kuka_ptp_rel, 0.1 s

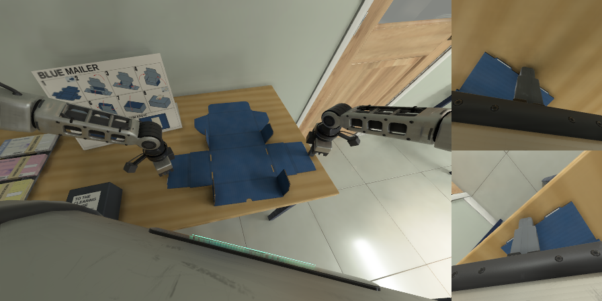R joints 82 33 -119 71 87 -58 -42, 513 -263 14, 4 -11 -99, -99 9 -5, 0. L joints 80 61 -123 116 63 -63 20, 312 293 13, -4 11 -99, 71 70 5, 0. Torso joints 454. Base. Head 12 56. Camera 109 14 535, 55 12 -83, 21 -98 0

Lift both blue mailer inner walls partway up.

R: PTP_REL {A1 -0.48, A2 0.84, A3 1.47, A4 -0.97, A5 2.63, A6 -0.24, A7 -3.23}
L: PTP_REL {A1 0.00, A2 2.55, A3 0.30, A4 0.59, A5 0.38, A6 2.68, A7 -2.19}
